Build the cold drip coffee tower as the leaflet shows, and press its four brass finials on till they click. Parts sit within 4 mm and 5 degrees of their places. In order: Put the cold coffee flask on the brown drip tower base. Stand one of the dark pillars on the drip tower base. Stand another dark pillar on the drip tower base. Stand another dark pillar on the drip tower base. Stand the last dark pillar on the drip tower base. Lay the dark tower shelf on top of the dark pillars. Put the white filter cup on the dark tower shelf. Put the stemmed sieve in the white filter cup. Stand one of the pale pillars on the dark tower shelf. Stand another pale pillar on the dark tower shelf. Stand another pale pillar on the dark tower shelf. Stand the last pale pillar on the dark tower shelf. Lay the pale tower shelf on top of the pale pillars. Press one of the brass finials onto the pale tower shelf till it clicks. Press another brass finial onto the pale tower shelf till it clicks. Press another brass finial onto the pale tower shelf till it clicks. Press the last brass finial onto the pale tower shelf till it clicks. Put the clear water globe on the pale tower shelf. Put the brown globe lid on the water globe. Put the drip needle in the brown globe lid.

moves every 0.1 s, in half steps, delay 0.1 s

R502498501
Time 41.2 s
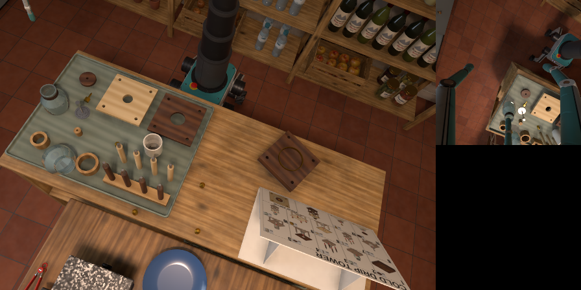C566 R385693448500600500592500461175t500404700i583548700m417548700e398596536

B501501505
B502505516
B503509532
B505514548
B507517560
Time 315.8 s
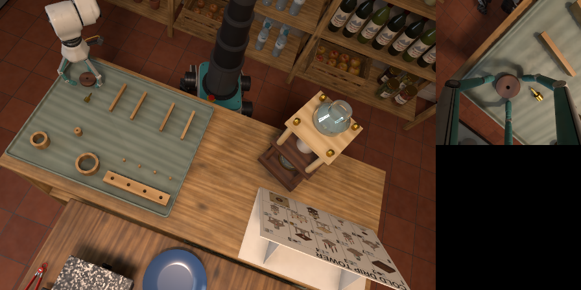C566 R415752414500600500496500400073t500457699i537521699m463522699e406620484

Rt500512500i490494500m510494500
hold
hold
Rt500503500i497498500
Rt500504501i495498500m504497500
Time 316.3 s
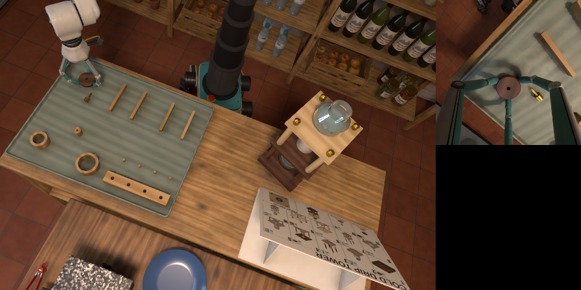C566 R415752414500600500496500400053t500468700i528517700m471517700e406620484

Rt500506501i494497500m506496501
Rt500507500i492496499m508495500
Rt500508499i491495498m510494499
R502498501t500508498i490494497m511493497
Rt500508497i490493497m512492496
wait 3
R502480501
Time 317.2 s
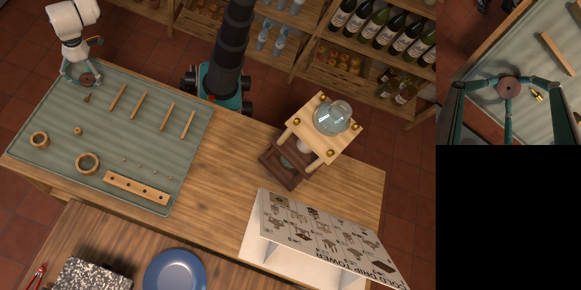C566 R415752414500600500496500400052t500468699i528516700m472516700e406620484

R502462501
R502444501
R501438504
R501450504
hold
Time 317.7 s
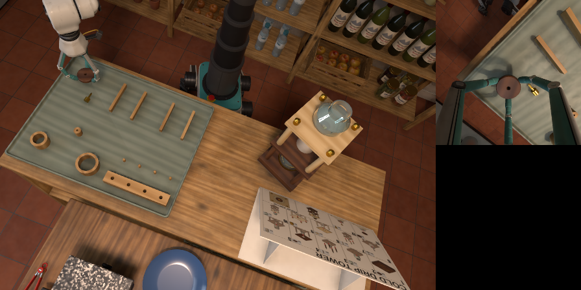C566 R415744414500600499496499400052t500468699i528516700m472516700e406618489

hold
hold
hold
R508476498
R515454496
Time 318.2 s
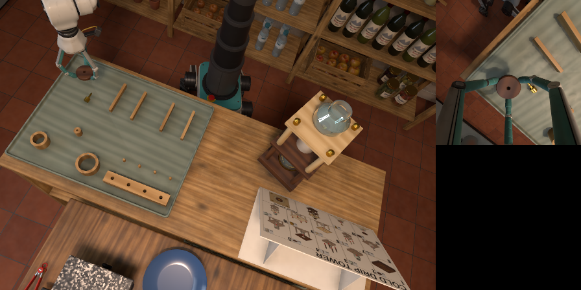C566 R415742414500600500496500400052t500468699i528516700m472516700e406618490

R539430485
R563418474
R591418462
R611422452
R622430446500502500500
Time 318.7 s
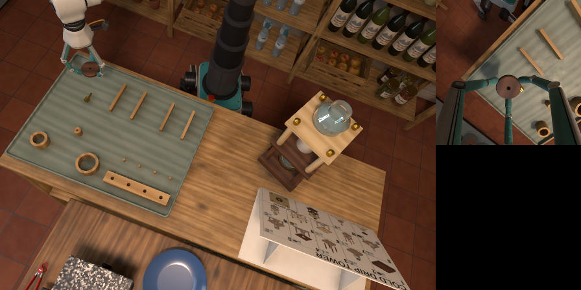C566 R428728408500600499496499400052t500468699i528516700m472516700e406617489

R626434445
R626434445
R628434445
R628434447
R629436449
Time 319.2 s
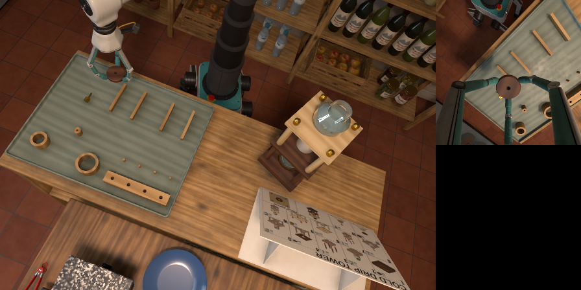C566 R452715396499600499495499400052t500468699i528516700m472516700e406622473

R629434451
R630434453500502500500e526510387
R631434454e532502385
R631434454e541496380
R631434456e550494377
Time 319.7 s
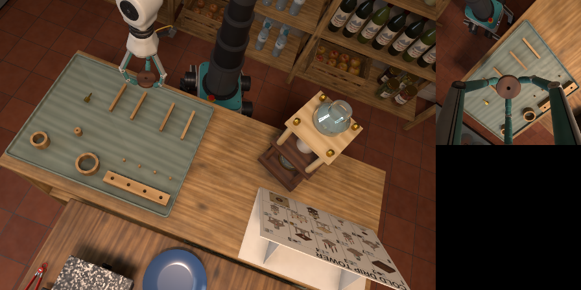C566 R475704387499600499494499400052t500468699i528516700m472516700e410624454

R632434458
R634434458499502498500
R632432458
R632434460
R633434462
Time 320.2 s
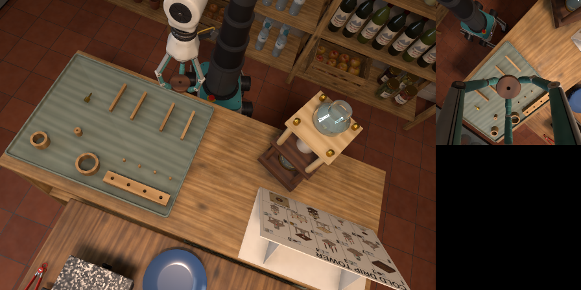C566 R501691378500600499493499400052t500468699i528516700m472516700e422623429

R633434462
R635434462e600464405
R635434462
R635434464500502500500
R633434464
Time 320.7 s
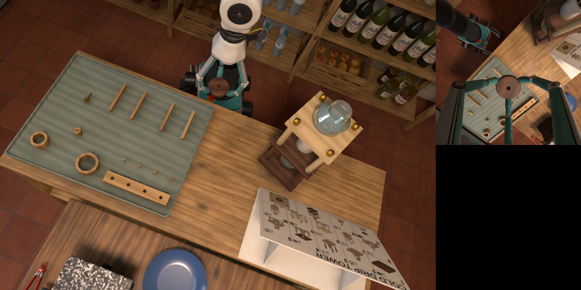C566 R527678369500600500493499400052t500468699i528516700m472516700e442617407

R633434464
R633434464498502499500
R633434464
R633434464
R633434464e628454468
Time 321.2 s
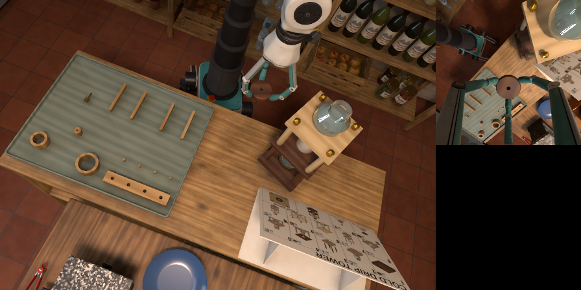C566 R553666361500600499491499400052t500468699i528516700m472516700e466610393

R633434464
R633434464
R633434464e638442496
R633436464498502499500e641434507
R629446465e645446513
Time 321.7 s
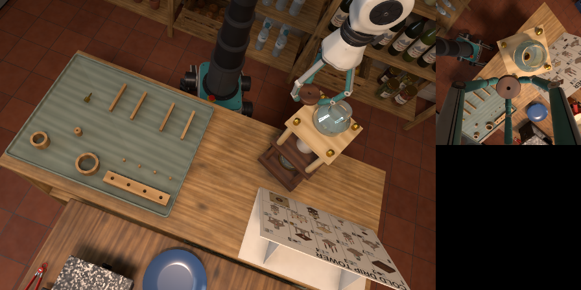C566 R581652352500600500491500400052t500468699i528516700m472516700e499597388

R622462467e640470516
R593496476e605496512
R558526485
R527530494
R508520500
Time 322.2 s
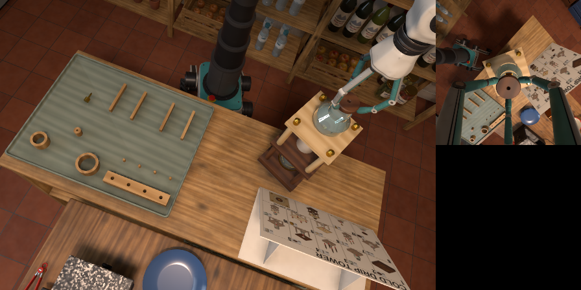C566 R598650347500600499490499400052t500468699i528516700m472516700e518594390

hold
hold
hold
R501502504
R501506504
R501510504
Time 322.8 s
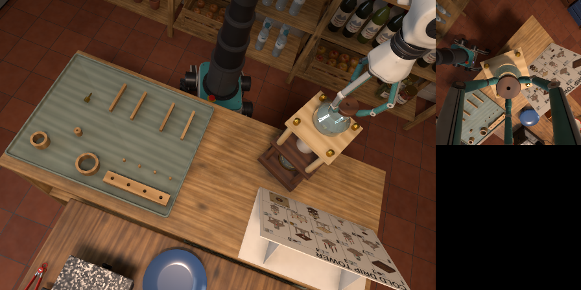C566 R599652347500600499490499400052t500468699i528516700m472516700e518596390

R501512504
R501514504
R501514502
R501514502
R502512501
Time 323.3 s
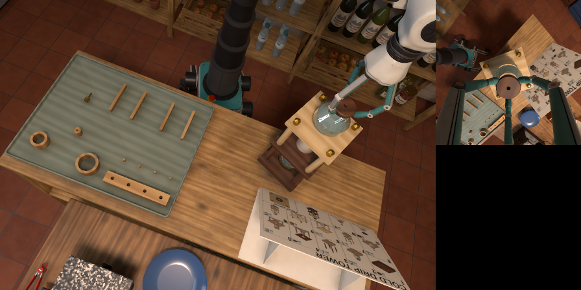C566 R599655347500600499490499400052t500468699i528516700m472516700e517597390

R503508503
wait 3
Rt500501500i499500500m501500500
R503498503t500501500m501500500
Rt500499500i501500500m500499500
Rt500499500m499500500
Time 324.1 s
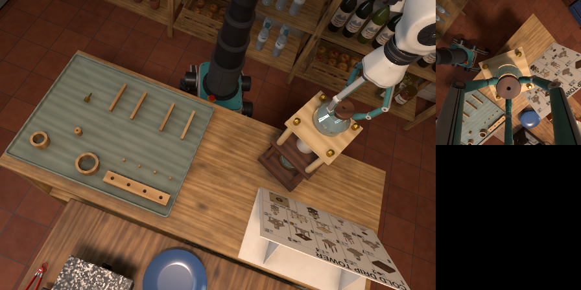C566 R599657347500600499490499400056t500466699i530517700m470517700e517598389

Rt500498500i501500500m499500500
Rt500498500i502501500m498501500
Rt500495500i505503500m495503500
Rt500492500i507504500m493504500
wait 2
R501488502i500501499
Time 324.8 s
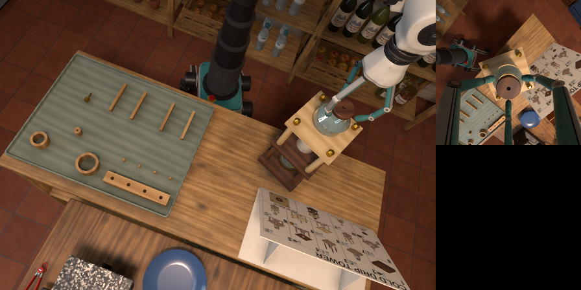C566 R599657347500600499490499400072t500458699i537521700m463521700e517598389

R502476501
R502468501
R503466503
R501474504
hold
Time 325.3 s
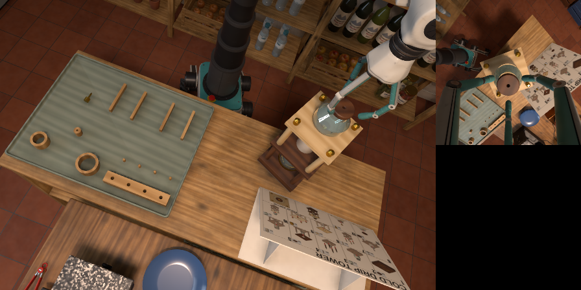C566 R599652347500600499490499400072t500458699i536521699m463521700e518596390

hold
hold
hold
Rt500479501i488493501m513492500
hold
Rt500482500i488493500m513493499
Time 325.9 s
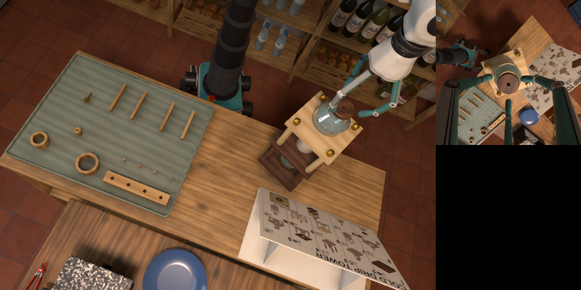C566 R598651347500600499490499400069t500440701i527516700m473515700e518595390

Rt500488500
Rt500490501i497498500
Rt500492501m501499500
Rt500492500
Rt500491500
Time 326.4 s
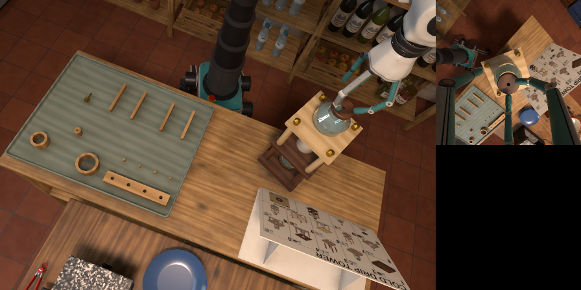C566 R598651347500600499490499400071t500424701i522512700m479512699e518595390

Rt500491499
Rt500492499
Rt500492499
Rt500493499
Rt500494499
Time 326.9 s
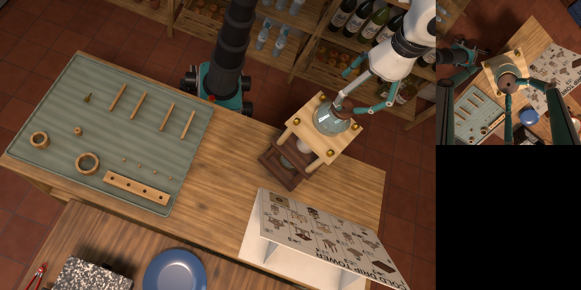C566 R598651347500600499490499400081t500409700i522512700m479512699e518595390

hold
R501486504t500498500
R499466504
R479450508502500499500
R448448515506502500500e456476500
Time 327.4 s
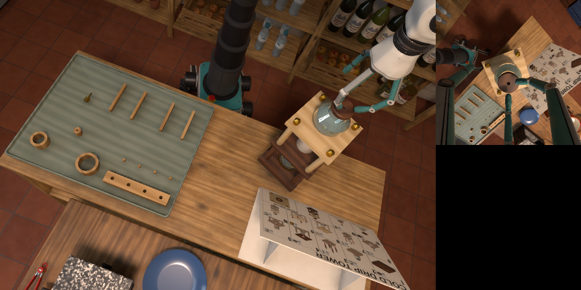C566 R598648347500600499490499400083t500406699i522512700m479512699e518594391

R414470518510504499500e417490493
R386506524514506498500e383506490
R374540525516506498500e368534488
R370560527516506498500e363544493
R372568526516504498500
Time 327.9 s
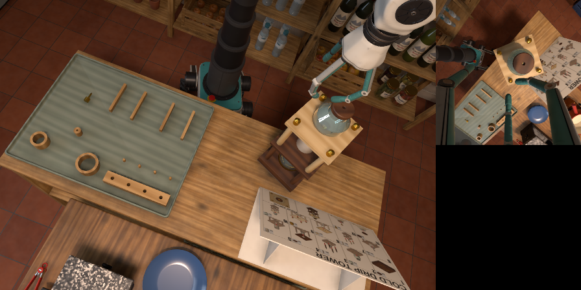C566 R577649352502600507487507401083t500406699i522512700m479512699e496595389

R373572528514504498500
R375572527514504498500
R375574527514506498500
R375574527516506498500
R375574527516506498500e384550537
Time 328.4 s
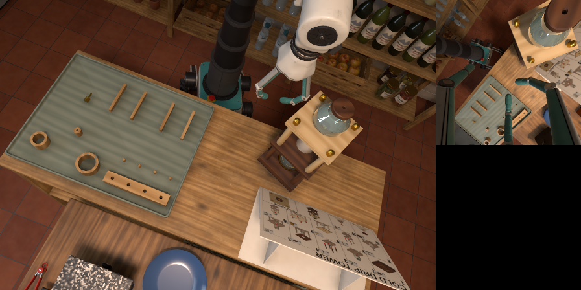C566 R554662357505599515484515402083t500406699i522512700m479512699e475604391

R375574527516504498500
R375572527514504498500
R375572527514504498500
R375572527514506498500
R373574528514506498500
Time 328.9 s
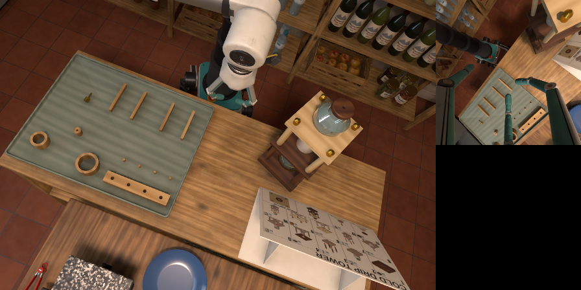C566 R529677362508597524482525405083t500406699i522512700m479512699e453614399

R373574528514506498500e418538561
R373574528514504498500e424530561
R374572525514504498500
R374572525514504498500
R374572525514504498500
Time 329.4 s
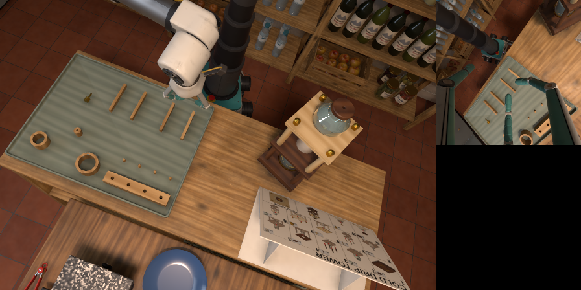C566 R501693369511593534479536409083t500406699i522512700m479512699e434622414

R375574527514506498500
R373574528514506498500
R373574528512506499500
R372574526512504499500e469522544
R374572525512504499500e475516536
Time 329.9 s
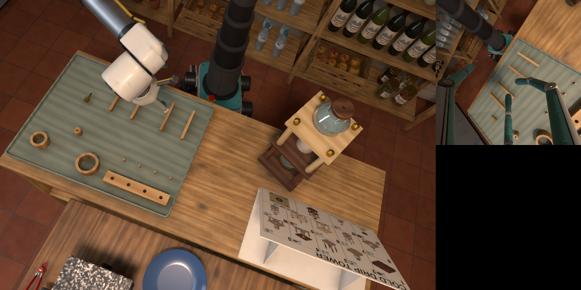C566 R476708374515589542476545414083t500406699i522512700m479512699e425628425

R375572527514504498500
R373574528514504498500
R373572528514504498500
R373574528512504499500
R373572528512506499500
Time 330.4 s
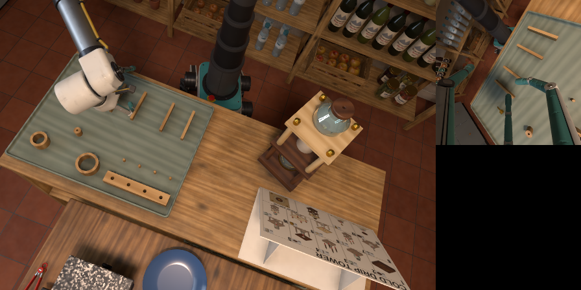C566 R451723380518584551475554419083t500406699i522512700m479512699e422632430

R373574528512506499500
R373574528512506499500
R377572527513504501500e537544462
R380570526513504501500
R399564527511502501500
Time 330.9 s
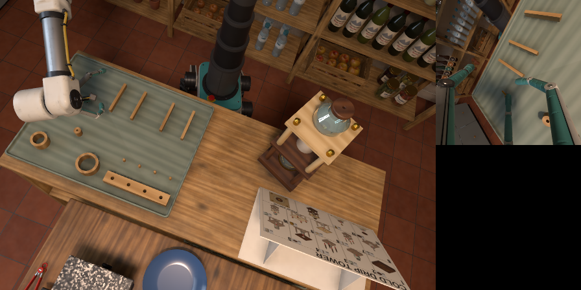C566 R428736385522579557473561425083t500406699i522512700m479512699e425639428

R432558532506502500500
R463544529504500501500
R484524523
hold
R502500506
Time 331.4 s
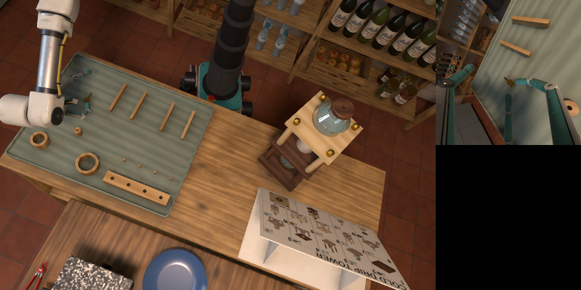C566 R416746390523576560473564429083t500406699i522512700m479512699e432647422

hold
hold
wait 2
R505494505
hold
hold
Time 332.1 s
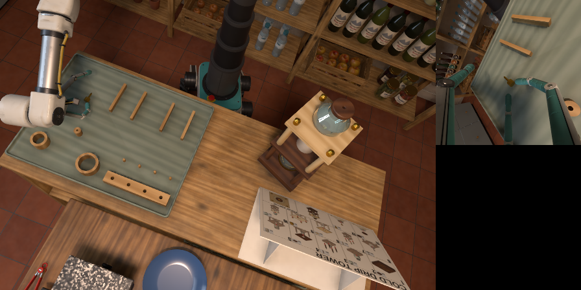C566 R416746390522577560473564428083t500406699i522512700m479512699e431647423

hold
R504496505
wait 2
R508508512
R510518522
R515528529499502498500
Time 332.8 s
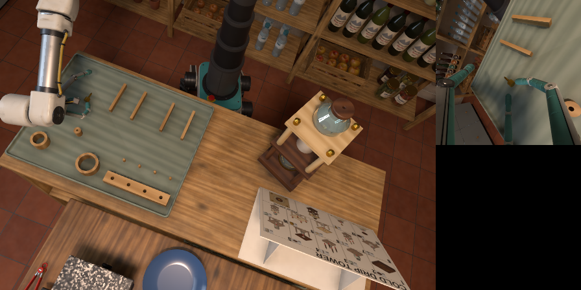C566 R416747390522577560473564428083t500406699i522512700m479512699e431647424

R513530532
R510522522
hold
R504502507
Ri500502500
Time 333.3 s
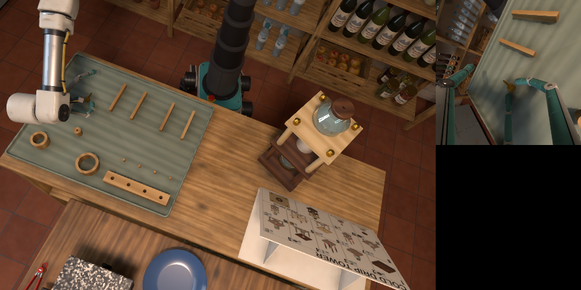C566 R418752394524577560473564429082t500406699i521511700m479511699e429648426

Ri500503500m500502501
R504498505i500504500m499503501
Ri500505500m499505502
Ri490498501m509499502
hold
Ri493498502m506500502
Ri502502502m497504502
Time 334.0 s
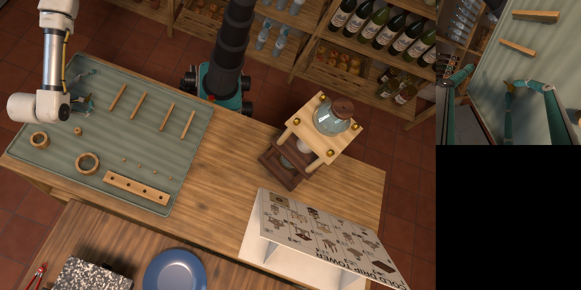C566 R418752394524577560472564429072t500406699i514509700m486508701e429648426

Ri504505502m494506503
Ri506505502m492507503
hold
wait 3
R501486504
R501470504
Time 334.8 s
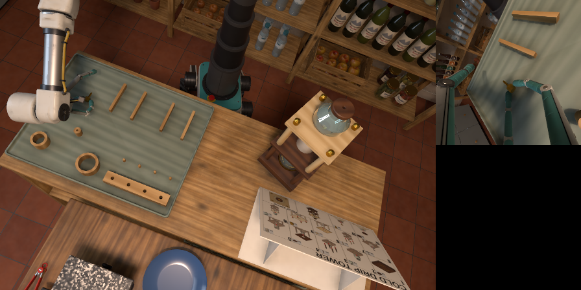C566 R418752394524576560473564429076t500406699i516511702m484510703e429648426

R501454504i502503501
R501442504m500501501
R503438503
R503440503e484468509
R503456503
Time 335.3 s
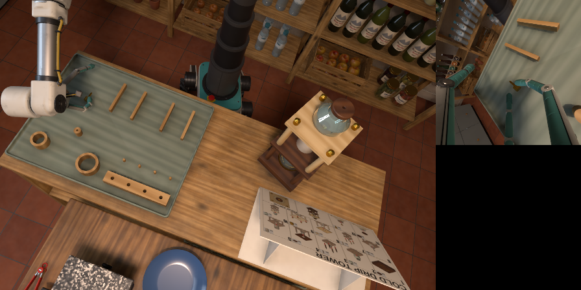C566 R418742395523577560473564428082t500406699i518514703m479514705e424642431

hold
R503488503500500500500
hold
hold
hold
Ri504499497m494501497
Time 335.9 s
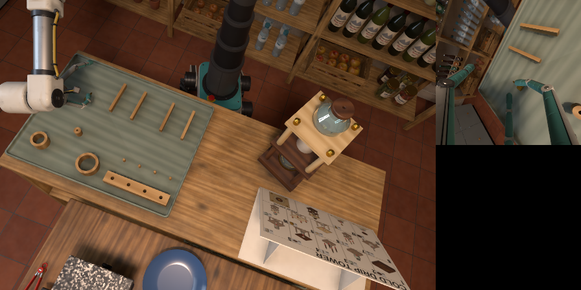C566 R418739395523577560472564428082t500406699i518514703m480514705e423640431

hold
Ri502499497m497500497
Rm503497497
hold
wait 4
R500510494
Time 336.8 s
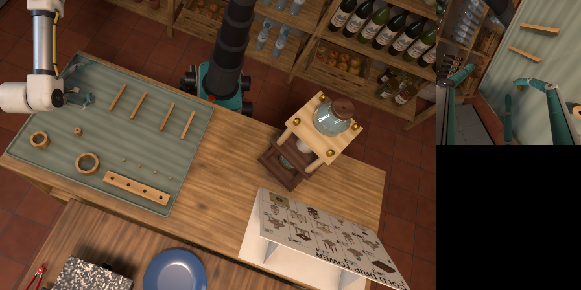C566 R418739395523577560473564428083t500406699i521512699m478512700e423640431

R496524485
R493536477
R491538476
R496528485501500502500
R498514494
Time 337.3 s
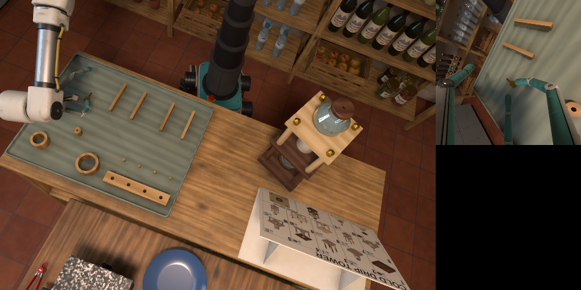C566 R416745391524576560473565429083t500406699i521512699m478512700e429644425

hold
hold
hold
hold
R506508513
R510518522
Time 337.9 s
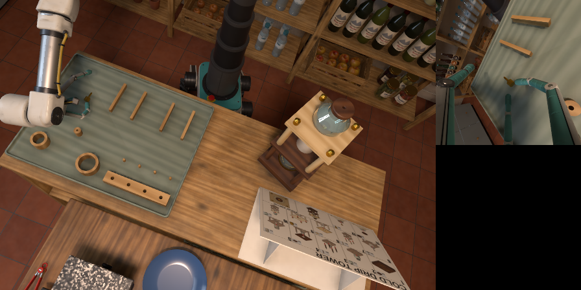C566 R416747390523576560472564429083t500406699i521512699m478512700e431647423

R513528532
R515530531
R513522523
hold
hold
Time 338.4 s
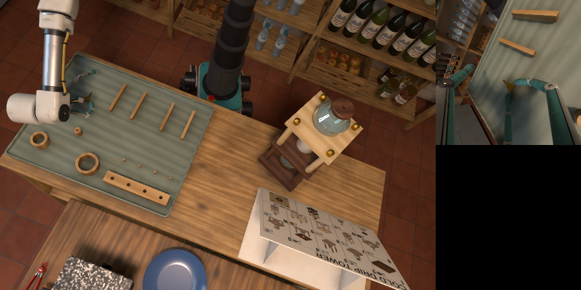C566 R418752394523576560472564429082t500406699i521512699m478512699e429648426

Ri501501501m501502500
R504498505i502501502
Ri503502502m501504500
Ri492497502m510498501
Ri492498502m509498502
Ri491499502
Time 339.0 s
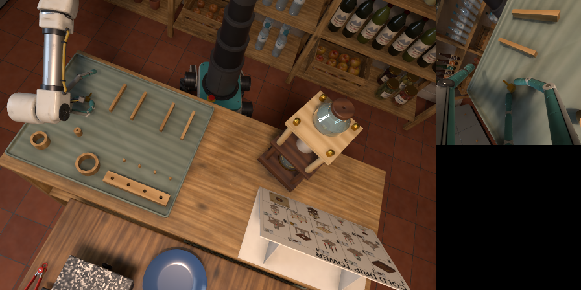C566 R418752395523577560472564429073t500406699i516508701m486510700e429648426

Ri487497499m504500501
Ri485496496
Ri486497495
Ri491500496
Ri495502496
